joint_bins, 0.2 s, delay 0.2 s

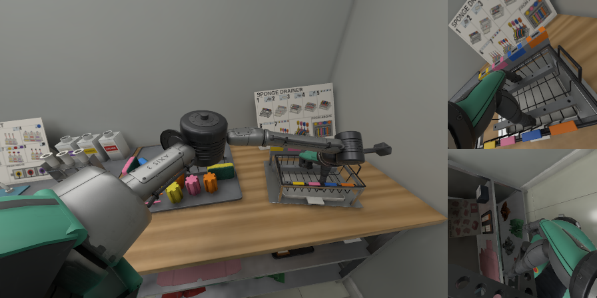R joints -52 5 13 81 139 -52 -28, 73 -222 583, 55 83 -9, 57 -45 -69, 96, tips 15 -12 123, 21 106 124, 4 106 125, -13 107 122, -28 104 102. L joints 98 9 -101 71 55 -83 100, 625 5 870, 2 -1 -100, -86 -52 -1, 93, tips 15 6 124, 24 -101 126, 7 -102 126, -11 -43 56, -22 -42 51. Torso joints 218. Base. Head 32 28. Camera 147 48 1284, 67 47 -58, 52 -85 -8

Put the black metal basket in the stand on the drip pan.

128 128 128 128 128 128 128 255 128 128 128 128 128 128 128 128 128 128 128 128 128 128 128 128 128 128 128 128 128 128 209 128 129 128 128 128 128 128 128 128 128 128 128 128 128 128 128 128 128 128 128 128
